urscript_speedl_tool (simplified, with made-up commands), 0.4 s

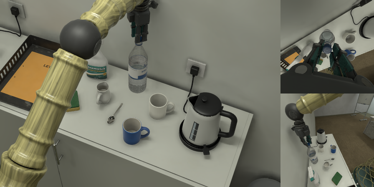R 27 1221 1305, 0 100 0, 36 0 -93, 27. Camera 1553, 2 77 63, 100 -3 0

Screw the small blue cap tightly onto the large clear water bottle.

speedl(in_tool([0.000, -0.001, 0.013, 0.00, 0.00, 0.00]), a=5)
rq_move(254)
